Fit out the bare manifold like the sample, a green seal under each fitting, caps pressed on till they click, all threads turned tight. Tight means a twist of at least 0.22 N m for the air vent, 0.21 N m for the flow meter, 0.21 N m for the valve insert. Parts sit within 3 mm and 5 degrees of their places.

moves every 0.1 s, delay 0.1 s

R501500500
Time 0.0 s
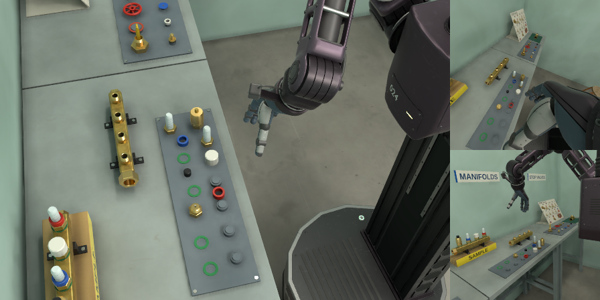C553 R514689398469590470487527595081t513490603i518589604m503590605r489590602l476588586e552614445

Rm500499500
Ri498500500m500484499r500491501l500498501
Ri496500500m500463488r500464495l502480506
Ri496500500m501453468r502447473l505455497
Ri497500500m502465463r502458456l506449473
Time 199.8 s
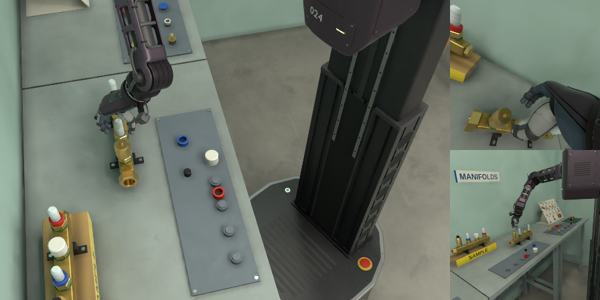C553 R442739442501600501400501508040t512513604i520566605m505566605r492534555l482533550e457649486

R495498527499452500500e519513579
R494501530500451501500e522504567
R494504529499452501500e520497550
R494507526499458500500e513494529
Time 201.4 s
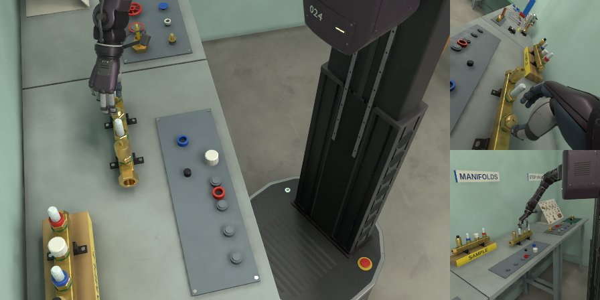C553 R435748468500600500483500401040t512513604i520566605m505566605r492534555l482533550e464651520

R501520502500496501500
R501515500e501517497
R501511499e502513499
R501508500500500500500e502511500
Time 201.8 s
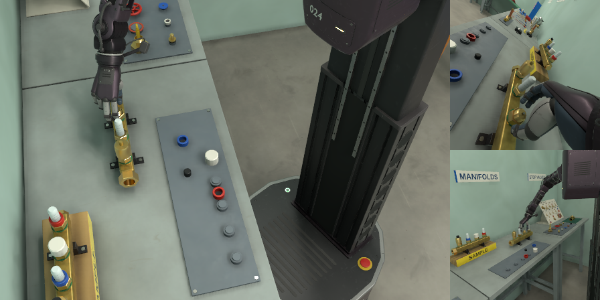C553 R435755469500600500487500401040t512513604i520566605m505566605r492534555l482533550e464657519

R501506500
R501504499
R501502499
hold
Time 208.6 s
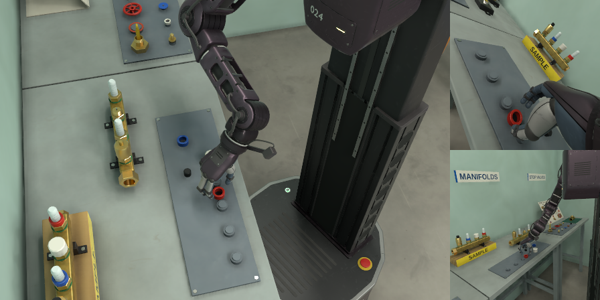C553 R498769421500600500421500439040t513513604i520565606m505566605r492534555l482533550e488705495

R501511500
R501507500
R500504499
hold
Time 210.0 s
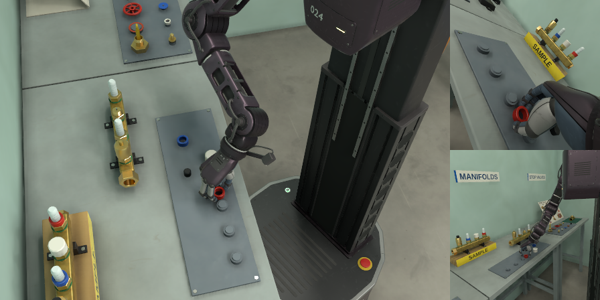C553 R498773421500600500421500439025t513518604i520555606m505556605r492534555l482533550e490707495

Rt501507499i499497499m500499499
Rt501516497i499494498m500496498r500500498l500501498
Rt502520495i499491498m500494497l501500498
Ri499491497m500493497r500500497l501500498
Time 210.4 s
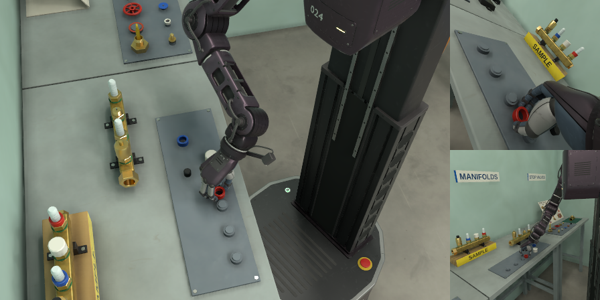C553 R498773421500600500421500439023t513520604i520554606m505556605r492534555l482533549e490707495

Rt502518495i498489497m500491497l501500498
Rr500500498
Rr500500498l500500498
hold
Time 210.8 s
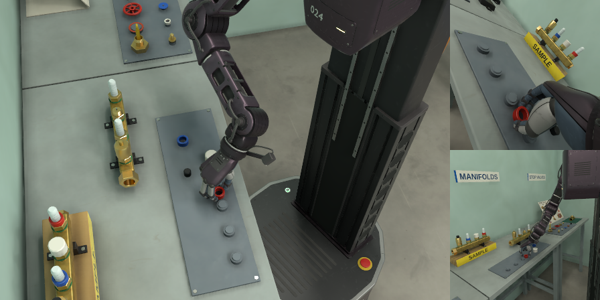C553 R498773421500600500421500439022t513520604i520554606m505555605r492534552l483533546e490707495

Rr500500498l500500498
hold
Rr500501498l500501499
hold
R501501500
hold
Rr499501499l500501499
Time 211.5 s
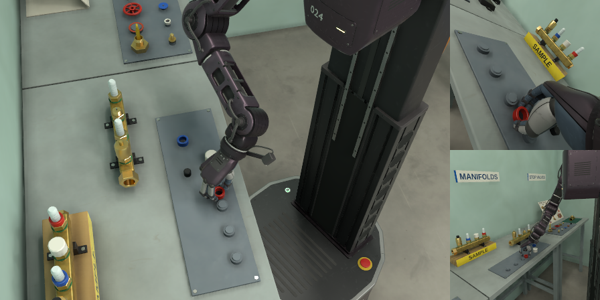C553 R498773421500600500421500439021t513520604i520554606m505555605r492534548l482534544e490707495

hold
R500500499
R500496499
R499490500e494495501
R496482504e489491505
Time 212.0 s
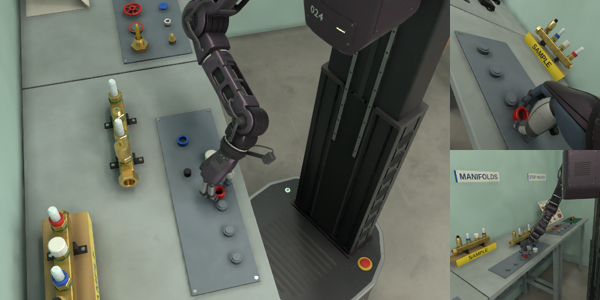C553 R498772421500600500421500439021t513520604i520554606m505555605r491535548l482535543e490707495

R490476510
R480472519500501500500
R472471527500502500500
R465472535
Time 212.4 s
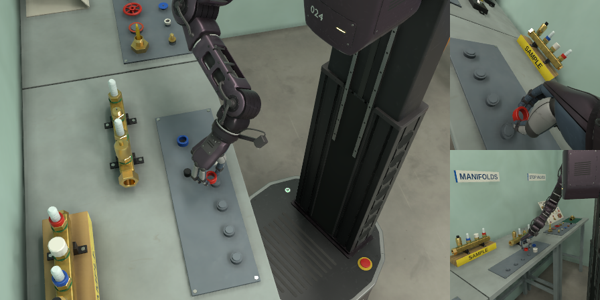C553 R492762427500600500420500440021t513520604i520554606m505555605r491535548l482535543e485702500

R460474539501501500500e479461541
R457476540e482457541
R457479540500502500500e488456540
R456481542500502500500
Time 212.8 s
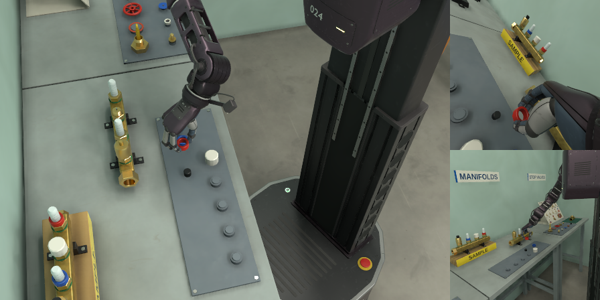C553 R474751444500600500419500441021t513520604i520554606m505555605r491535548l482535543e476687517

R457482542500502500500
R457483542
R455484542
R455486543500502500500
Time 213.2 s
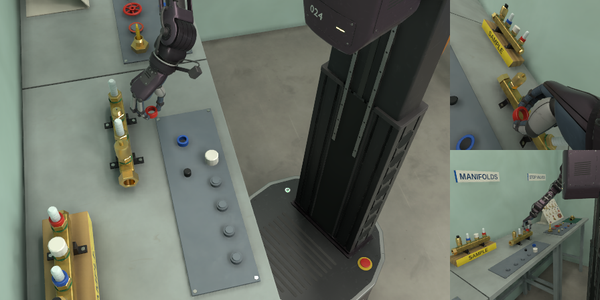C553 R456744462500600500418500443021t513520604i520554606m505555605r491535548l482535543e475668532

R456487542
R461490537501502501500
R467494531
R476499523
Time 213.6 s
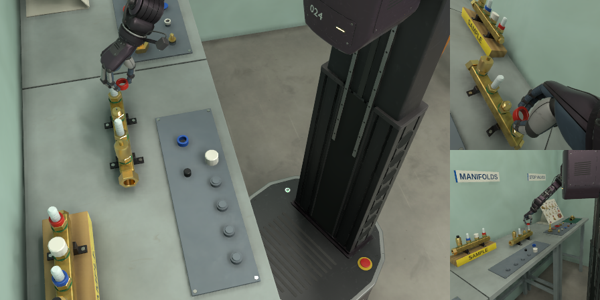C553 R438739478500600500416500445021t513520604i520554606m505555605r491535548l482535543e478655540

R484502515500501500500
R492503508
R498503502
hold
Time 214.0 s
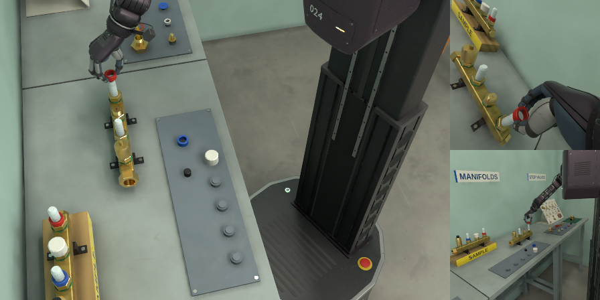C553 R431740484500600500416500446021t513520604i520554606m505555605r491535548l482535543e478654541

R501501499
hold
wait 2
R501503499
R501506498
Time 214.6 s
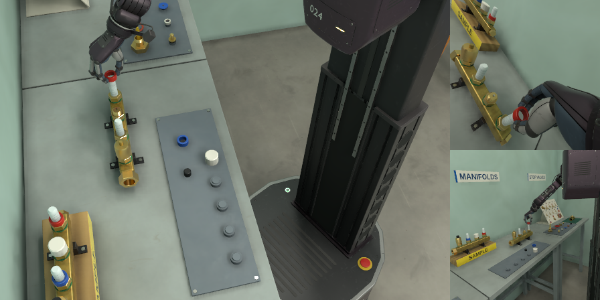C553 R431741484500600500416500446021t513520604i520554606m505555605r491535548l482535543e478654541

R501509498
R501509499
R501511499
R501513499
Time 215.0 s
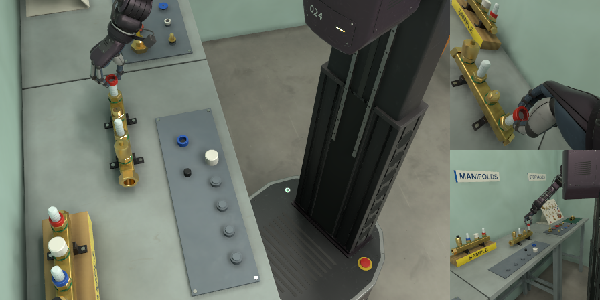C553 R432745484500600500416500446021t513520604i520554606m505555605r491535548l482535543e478657540

R501516499
R501517500
R501515500
R501513499
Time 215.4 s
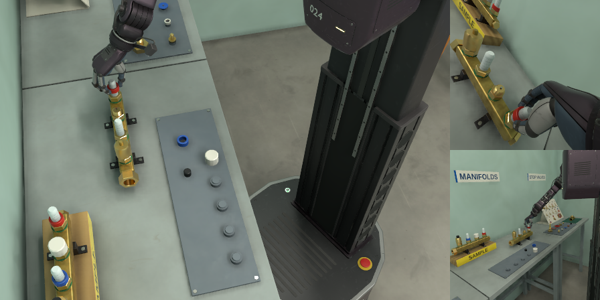C553 R432751484500600500416500446022t513520604i520554606m505555605r491535548l482535543e477661538

R501510499
R501506499
hold
hold
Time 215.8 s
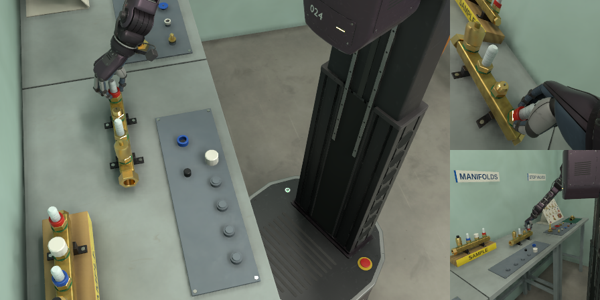C553 R432755484500600500416500446021t513520604i520553606m505555605r491535548l482535543e477664537

Rt502514497i499493498m499494498r500501499
R501502500t501505499i500497499m500498499r500501500
Rt500499500i500501500m500501500r500499500
R501501499t500497500i500503500m501503500r500499500
R501494499t500495500i499505500m500505500
R502485499t500491500i500513499m500510500r500500503l500500502
R505474498500500501500t500495500i500511499m500507500r500499503l500499503
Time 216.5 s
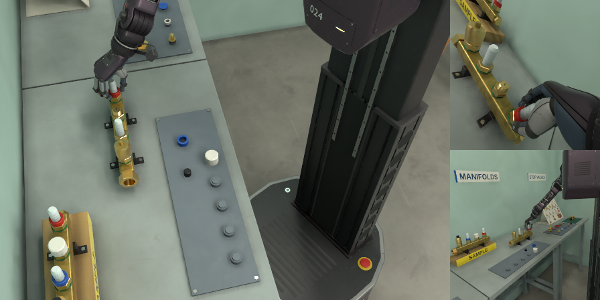C553 R432753484500600501416500446030t512516604i520558606m505560605r491535547l482535543e477662538

R510468495500501503500t500498500i500506500r500499506l501498505
R522471489499502510500
R533478483498503517500t500501500i500499500l500500502
R541492478496503522500r500500502l500500501e502512499
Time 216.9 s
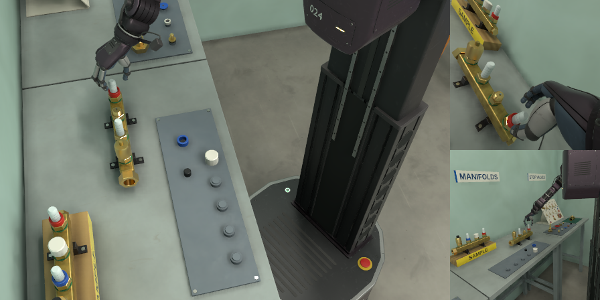C553 R438742481490600500415492448041t512512604i520567606m505566605r491534553l482533548e479656542

R545507475493504522500l500500501
R544519473492504513500
R544527475495503501500r500500501l500500501
R539530477499503489500
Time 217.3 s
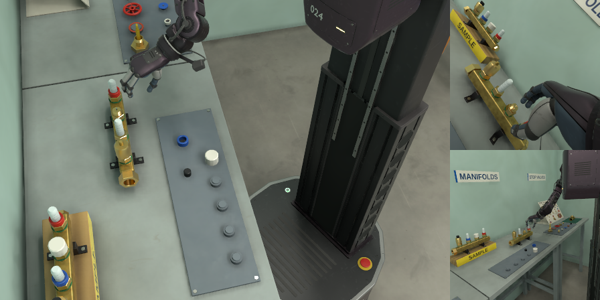C553 R453744473468594494417468454040t512513604i520566605m505566605r491534555l482533549e480667539

R537532478502503480500
R531529480504503479500
R526526483505503483500
R520521487504502489500
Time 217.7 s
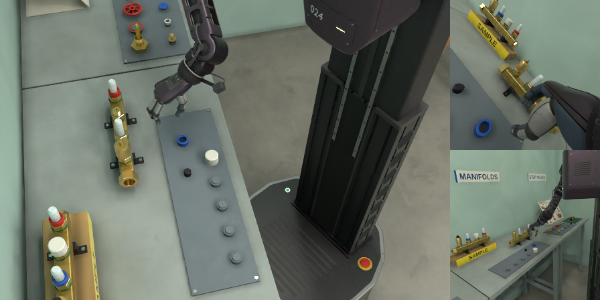C553 R470758463492600497410491458040t512513604i520566605m505566605r491534556l482533550e481682530

R514515491502501494500
R508509495501501497500
R504505498
hold
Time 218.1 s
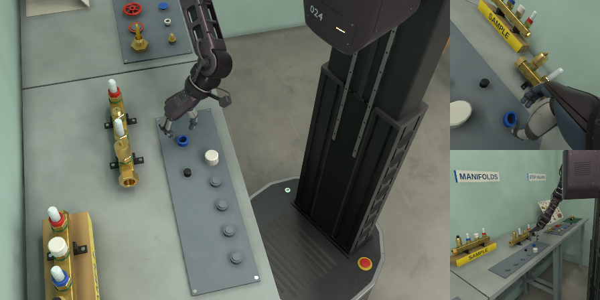C553 R475764460500600500409500459040t512513604i520566605m505566605r491534556l482533550e482686527

hold
hold
R500504499
R500509499e499502496
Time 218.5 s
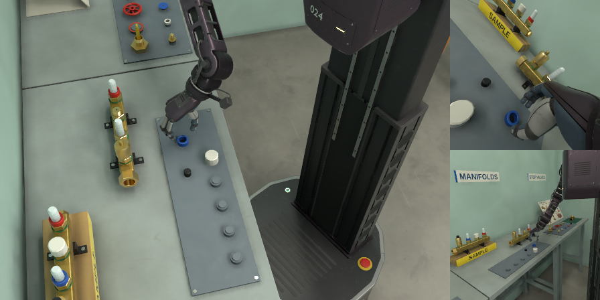C553 R475765460500600500408500460040t512513604i520566605m505566605r491534556l482533550e482687526

R501514499
R501516499
R502515499
R500510499
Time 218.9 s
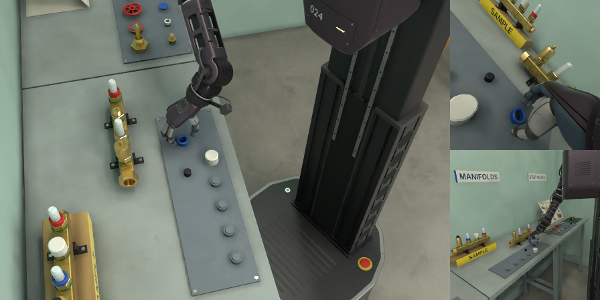C553 R475771460500600500408500460040t512513604i520566605m505566605r491534556l482533550e483689524

R500506499
R500504500
hold
R501500499
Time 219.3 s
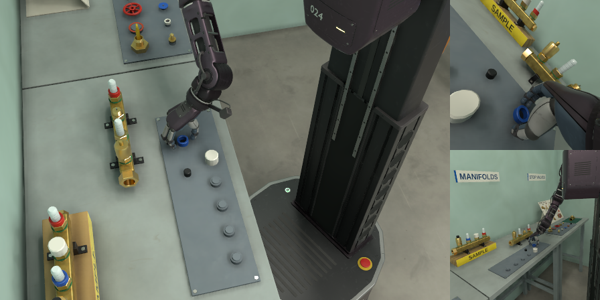C553 R475773460500600500409500460040t512513604i520566605m505566605r491534556l482533550e484690523

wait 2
Rt500505500i500495500m500495500
hold
Rt500505500i500495500m500495500
Rt500504500i500496500m500495500
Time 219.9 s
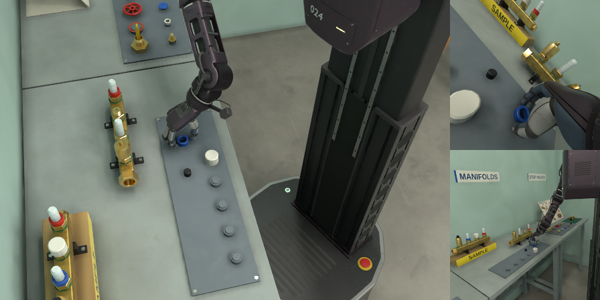C553 R475773460500600500409500460032t512517605i520562605m505561605r491534556l482533550e484690523

Rt500504500i500496500m500495500
Rt500504500i500496500m500495500
Rt500502500i500496500m500498500
Rt500499500i500496500m500501500
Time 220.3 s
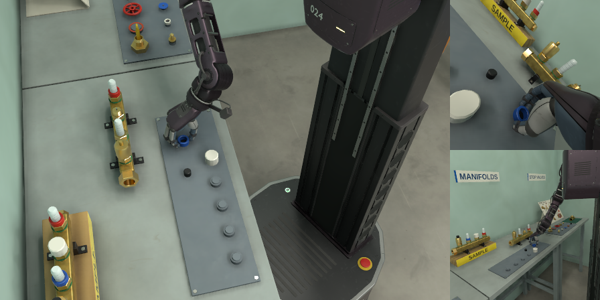C553 R475773460500600500409500460025t513519605i520557605m505557606r491534556l482533550e484690523

Ri500495500m500501500
Rt501508498i499498499m500496498r500500499
Rt501515497i499497499m500493498r500500497l501500498
Rt501512498i499499499m500496499
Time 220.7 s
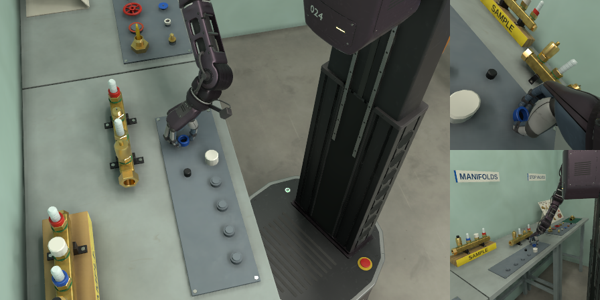C553 R475773460500600500409500460023t513520604i520555605m505556605r491534555l482533550e484690523

Rt501511498i500496499m500495499
Rt501512497i499494498m500493498r500500498l501500498
Rr500500498
Rt500513496r500500498l500500498
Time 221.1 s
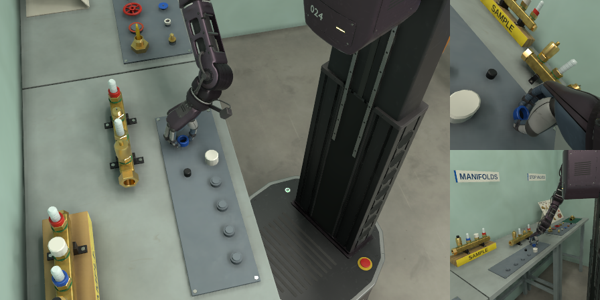C553 R475773460500600500409500460022t513521605i520556605m506557605r492534552l483533547e484690523

Rr500500498l500500498
Rt501514496m499493497r500500498
R500496499i499494498m499492497r500500498l500501498
R499491499i499493498r500501498
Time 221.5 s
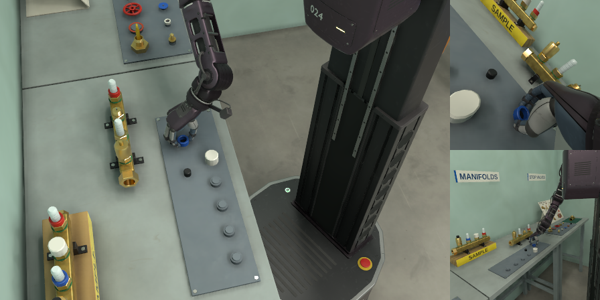C553 R475773460500600500409500460022t513521604i520555605m505556605r492533550l482533545e484690523

R494483499t501515496
R489476497l500501499
R481469495r500501499
R474463494t501516496m500492497
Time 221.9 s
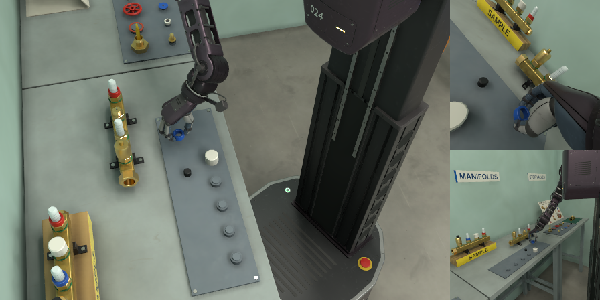C553 R472765459500600500409500460022t513521604i520555605m505556605r492534548l482534543e482687525

R467460493r500501499
R463458492m500491497e484471503
R461460491t501517495i499492498r500501499
R459463491
